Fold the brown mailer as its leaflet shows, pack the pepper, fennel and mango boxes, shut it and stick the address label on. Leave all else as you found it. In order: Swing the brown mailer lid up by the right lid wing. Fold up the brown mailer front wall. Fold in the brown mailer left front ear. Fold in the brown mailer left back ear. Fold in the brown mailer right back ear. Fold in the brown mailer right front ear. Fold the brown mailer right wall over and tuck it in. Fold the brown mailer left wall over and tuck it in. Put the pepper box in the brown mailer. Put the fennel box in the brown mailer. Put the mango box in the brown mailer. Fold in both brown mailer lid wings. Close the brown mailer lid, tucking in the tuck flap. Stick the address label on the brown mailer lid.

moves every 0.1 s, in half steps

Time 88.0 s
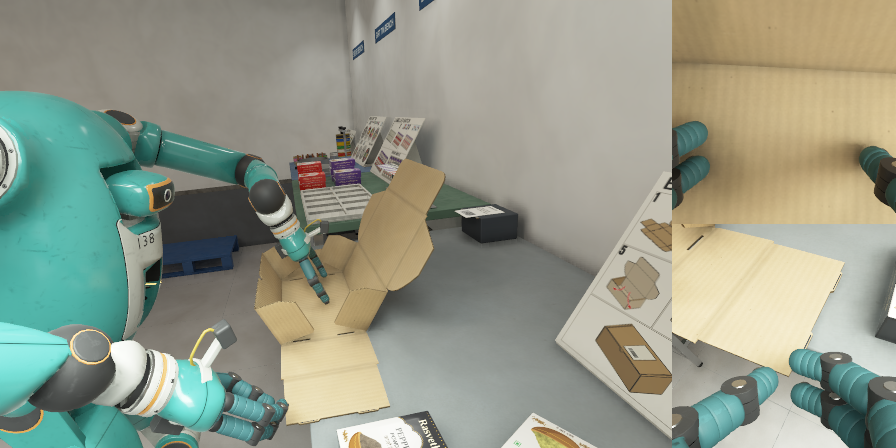C517 R467592349559566546559504419007t500488646i512511647m488511647e391510277 L482597445537592510514505401092t500555646i512446647m488446647e437539510

R496506489496496489500
hold
hold
R492516501503502497500
R483532500507504491500
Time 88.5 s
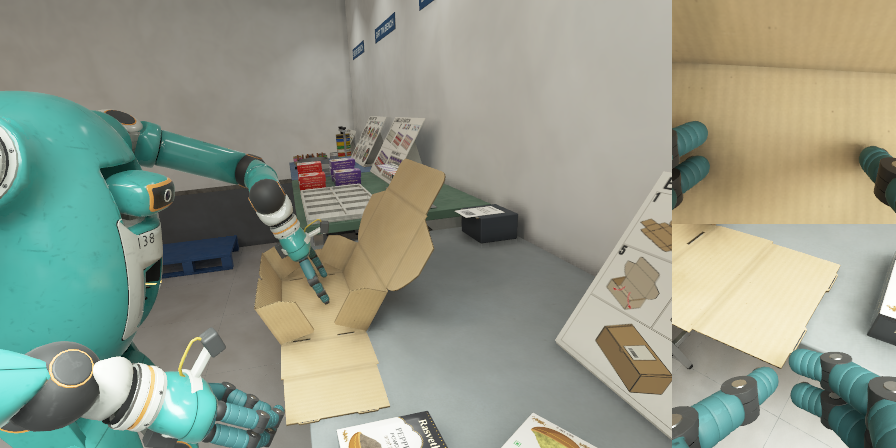C517 R466593347562563546560500420007t500488646i512511647m488511647e384516277 L482597445537592510514505401092t500555646i512446647m488446646e437539510

R475550503511506485500
R475562508512506482500 L499520503
R492566514511508485500
R516560524508510488500
R536538537505512491500e480604559 Lt500495500
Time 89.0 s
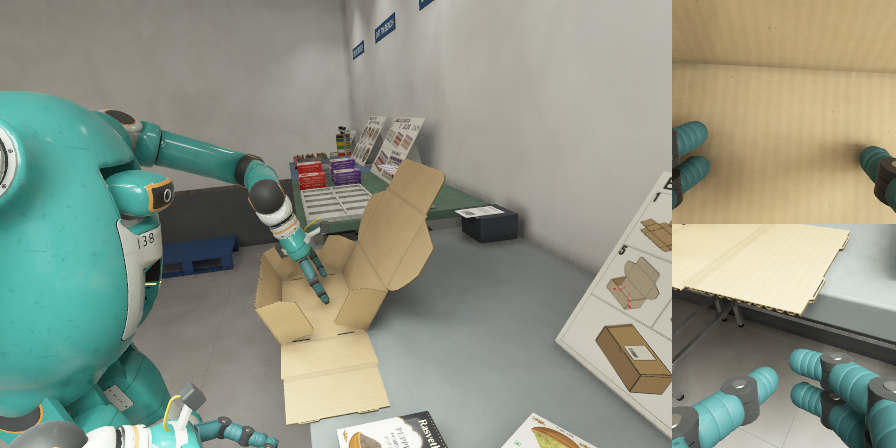C517 R463608350574549547554500416007t500488646i512511647m488511647e364546287 L482597445537592510514505401092t500555646i512446647m488446646e437539510

R545512544502514495500e489596565
R541498538500512500500e495576558 Lm500512502
R530492527500508500500e497554546
R516482513e494528528
R509466501e493506509
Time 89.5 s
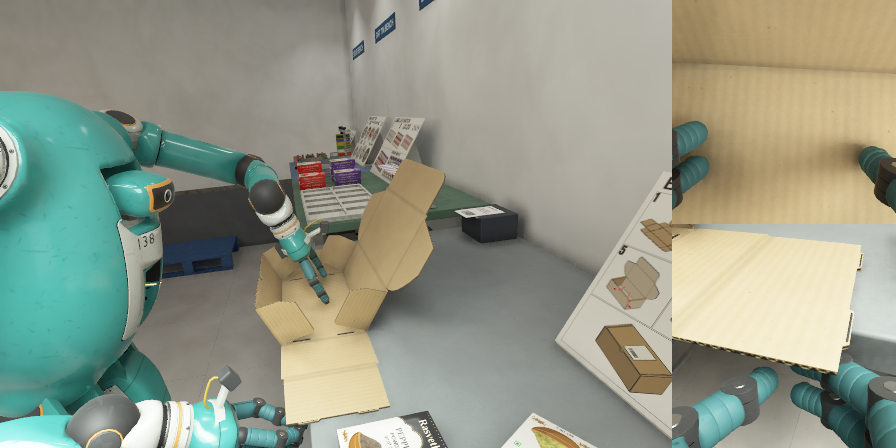C517 R472607359579546541546500411007t500488646i512511647m488511647e362564301 L482597445537592510514505401092t500555645i512446647m488446647e437539510

R503462497500496506500e502488488
R503464497500492511500e518478474
R506462500500490511500e530466460 Lt500496501
R505460502501490513500
R506460504501490514500
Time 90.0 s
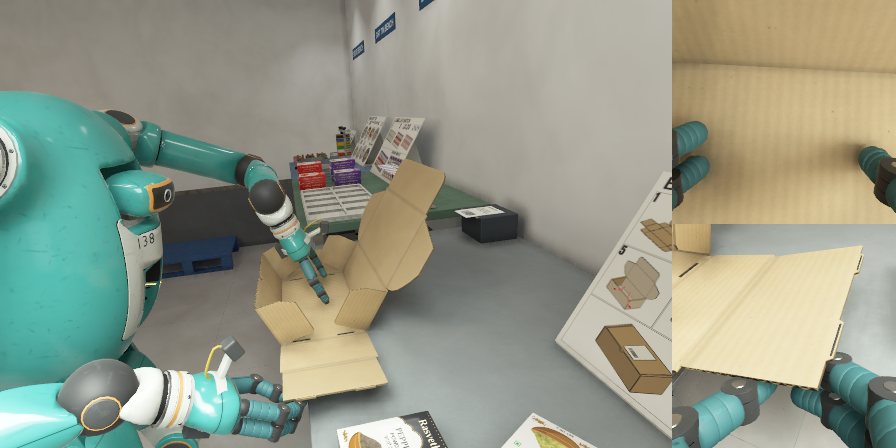C517 R473597358571553546552504415007t500488646i512511647m488511647e368557293 L482597445537592510514505401092t500555645i512446647m488446647e437539510

R507460506501490514500
R508460510503490512500
R508460514503488512500
R509456518502490516500t500500499 Lt500497500
R510456520501492519500
